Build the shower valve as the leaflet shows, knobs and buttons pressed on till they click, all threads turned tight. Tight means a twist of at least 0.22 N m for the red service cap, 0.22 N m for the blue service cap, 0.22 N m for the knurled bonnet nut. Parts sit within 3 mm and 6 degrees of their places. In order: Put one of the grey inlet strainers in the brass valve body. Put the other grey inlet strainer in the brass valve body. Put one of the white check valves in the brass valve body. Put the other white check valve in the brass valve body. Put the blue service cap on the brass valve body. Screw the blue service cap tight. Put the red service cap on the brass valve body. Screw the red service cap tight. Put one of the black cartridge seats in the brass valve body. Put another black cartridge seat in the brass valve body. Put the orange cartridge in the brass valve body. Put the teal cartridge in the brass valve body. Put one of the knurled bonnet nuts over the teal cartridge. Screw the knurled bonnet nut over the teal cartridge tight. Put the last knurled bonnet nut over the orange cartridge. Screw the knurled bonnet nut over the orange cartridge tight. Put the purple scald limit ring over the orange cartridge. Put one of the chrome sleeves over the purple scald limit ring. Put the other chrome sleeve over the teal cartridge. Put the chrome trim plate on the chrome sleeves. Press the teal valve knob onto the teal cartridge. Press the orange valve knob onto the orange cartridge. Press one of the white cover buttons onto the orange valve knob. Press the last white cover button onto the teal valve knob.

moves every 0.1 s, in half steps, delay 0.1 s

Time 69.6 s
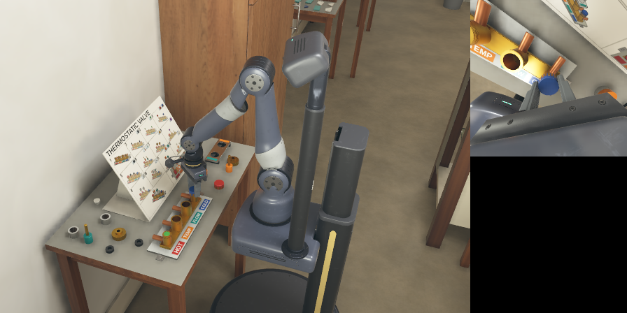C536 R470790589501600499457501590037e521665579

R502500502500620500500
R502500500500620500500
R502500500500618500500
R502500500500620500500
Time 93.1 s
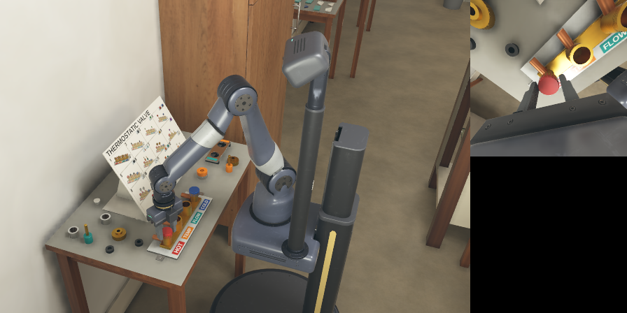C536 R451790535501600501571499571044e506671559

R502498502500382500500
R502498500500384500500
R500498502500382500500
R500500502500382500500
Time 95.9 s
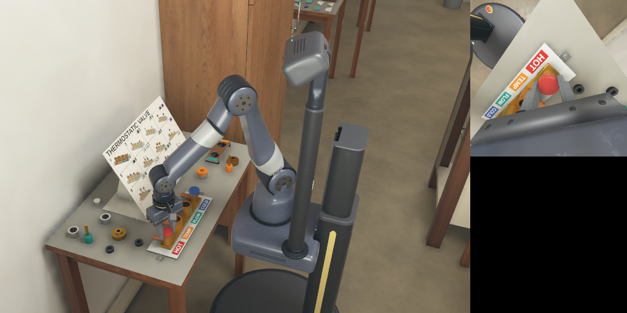C536 R451790535501600500418501443037e506671560

R502500502500618500500
R502500502500618500500
R502500502500618500500
R502500502500618500500
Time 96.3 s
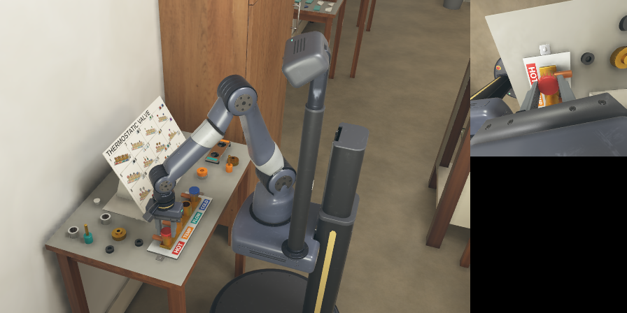C536 R451790535501600500404501528037e506671560

R502500502500618500500
R502500502500618500500
R502500502500618500500
R502500502500618500500
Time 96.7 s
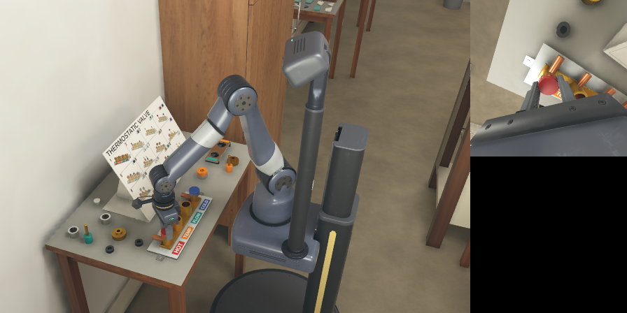C536 R451790535501600500463500593037e506671560

R502500502500616500500
R502500502500620500500
R502500502500620500500
R502500500500618500500
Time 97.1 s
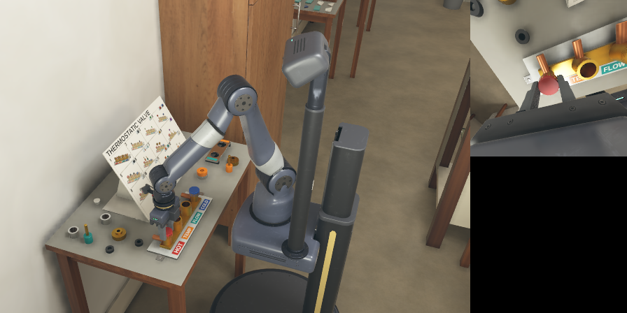C536 R451790535501600500549499587037e506671560

R502500500500618500500
R502500500500620500500
R502500502500620500500
R502500502500618500500
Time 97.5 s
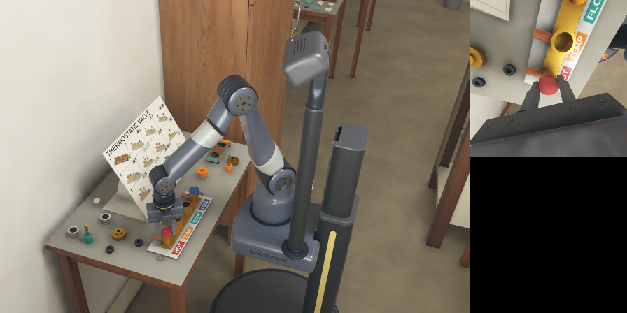C536 R451790535501600501599499517037e506671559

R502500500500620500500
R502500500500620500500
R502500500500612500500
R502500500500570500500
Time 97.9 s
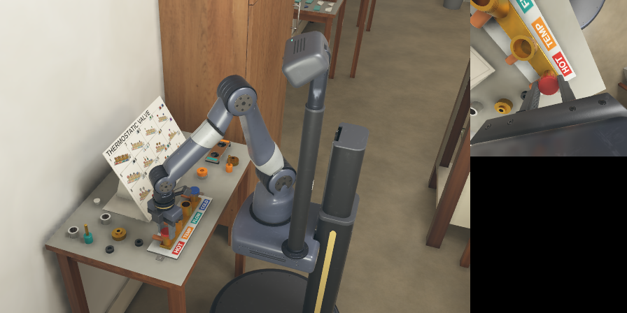C536 R451790535501600501575500433037e505671559

hold
hold
R502500502500500500500
R502500502500492500510
R502500500500450500507
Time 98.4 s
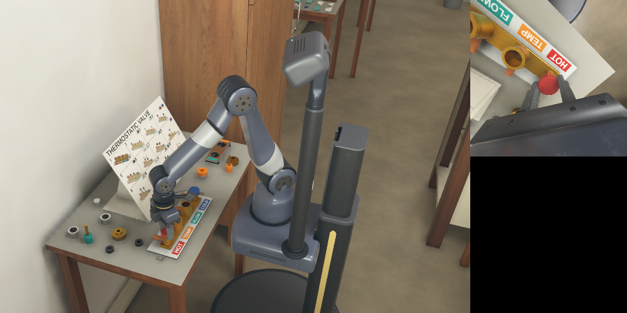C536 R451790535501600501559500420037e505671559

R502500500500404500500
R502500500500384500500
R502500500500380500500
R500498502500380500500
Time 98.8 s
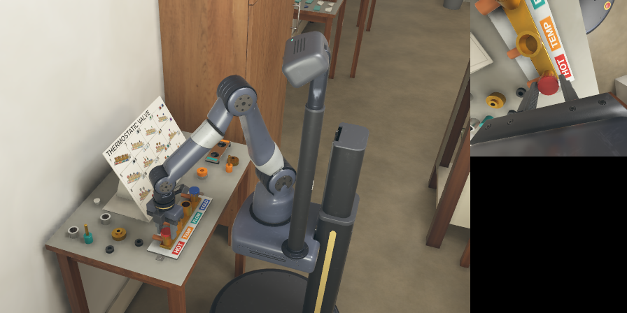C536 R452790535501600501594499466044e505671559

R500498502498384500500
R500498502498380500500
R502498502500382500500
R502500502500384500500
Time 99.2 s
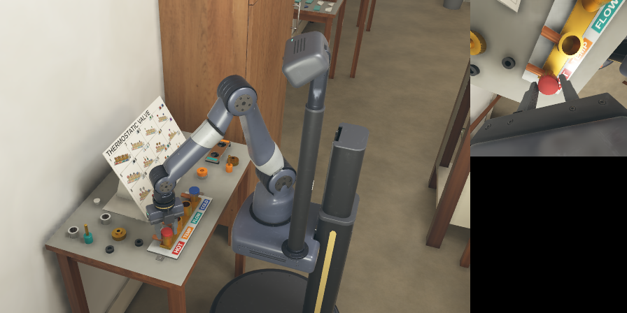C536 R452790535501600500584499554044e505671559

R500500502500382500500
R500498502500384500500
R502498502500380500500
R502500502500384500500
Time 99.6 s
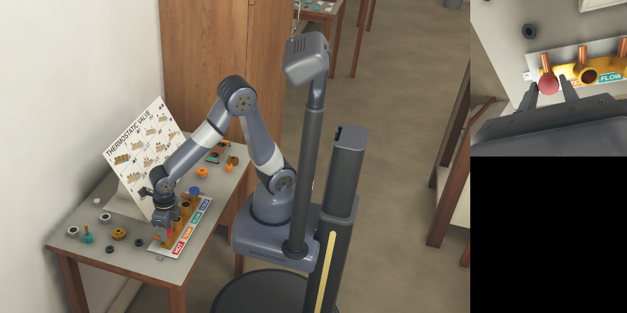C536 R452790535501600500511500599044e505671559

R500500502500384500500
R500498502500382500500
R502498502500382500500
R502498502500382500500
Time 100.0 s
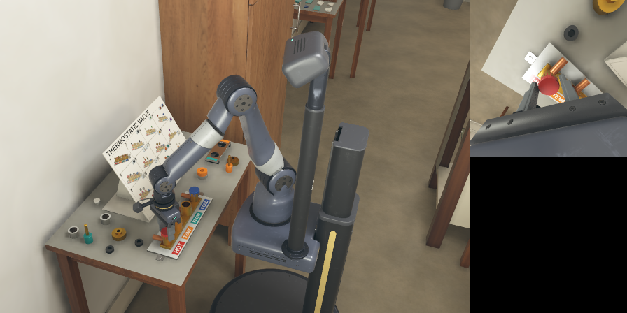C536 R452790535501600500429500570044e505671559

R500500502500382500500
R500500502500380500500
R502498500500380500500
R502498500500380500500
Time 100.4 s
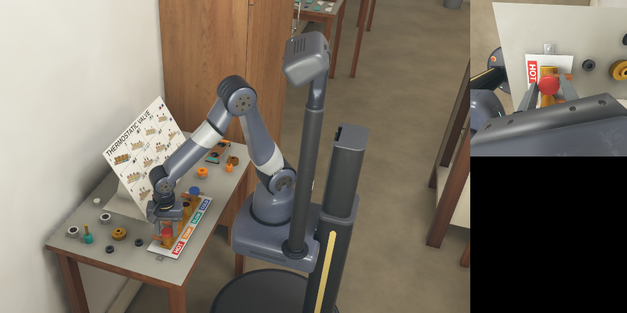C536 R452790535501600501401501489044e505671559

R500498502500384500500
R500500502498382500500
R502500502498380500500
R502498502500380500500
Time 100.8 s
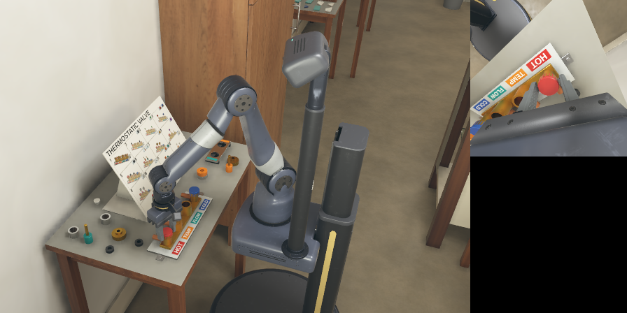C536 R451790535501600500446501416044e505671559

R500498502500390500500
R500500502500430500500
R502500502500476500500
hold
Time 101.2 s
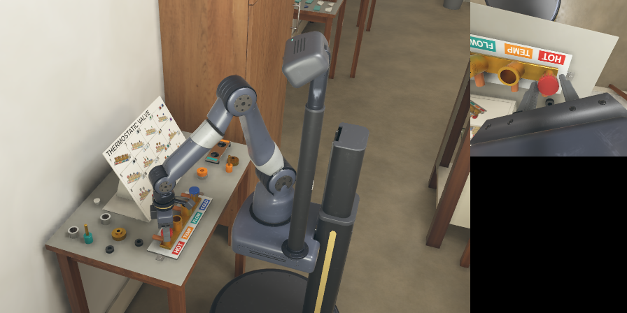C536 R451790535501600501518500402044e505671559

hold
hold
hold
R500498502500550500484
R500498502500600500500
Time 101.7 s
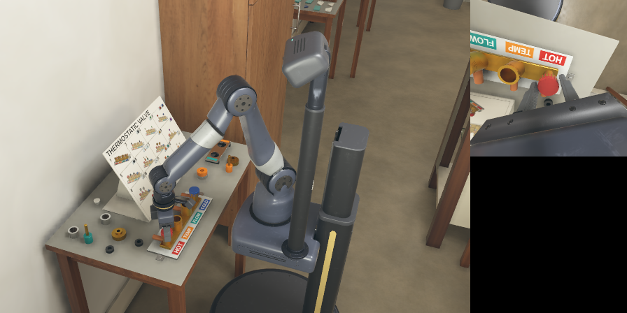C536 R452790535501600501515500401044e505671559

R502500502500616502500
R502500502500620502500
R502500502500620500500
R502500502500622500500
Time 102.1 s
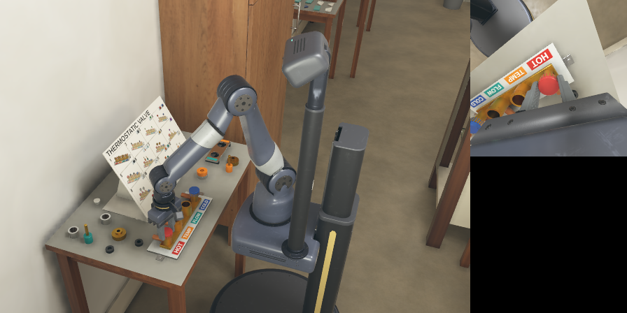C536 R451790535501600501434501425037e505671559

R502500502500620500500
R502500502500616500500
R502500502500620500500
R502500502500618500500
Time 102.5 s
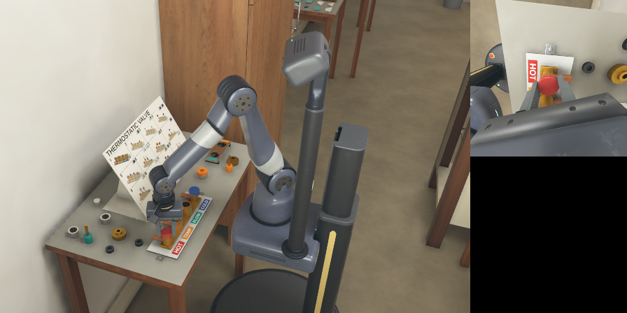C536 R451790535501600501400501506037e505671559

R502500502500616500500
R502500502500618500500
R502500502500620500500
R502500502500620500500
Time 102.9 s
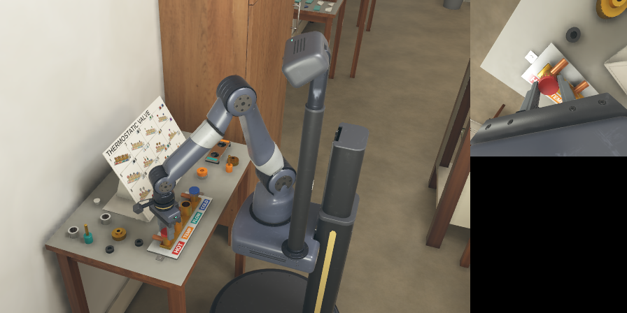C536 R451791535501600500442500581037e505671559

R502500502500620500500
R502500502500620500500
R502500502500620500500
R502500502500618500500
